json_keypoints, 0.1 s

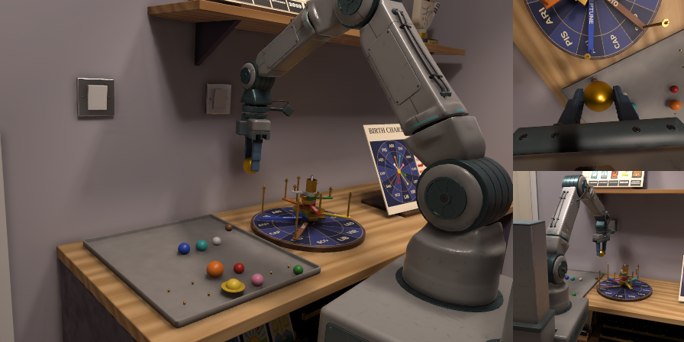R 602 -102 190, 0 0 -100, -88 48 0, 42. Base. Camera -127 722 423, 64 -74 -22, -75 -66 6
{"arm": {"points": [601.5, -102.2, 310.1, 629.0, -116.8, 190.1, 574.6, -86.7, 190.1]}, "base": [0.0, 0.0, 0.000]}

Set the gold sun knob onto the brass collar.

{"arm": {"points": [584.9, -131.3, 314.0, 611.0, -132.0, 194.0, 559.0, -129.4, 194.0]}}
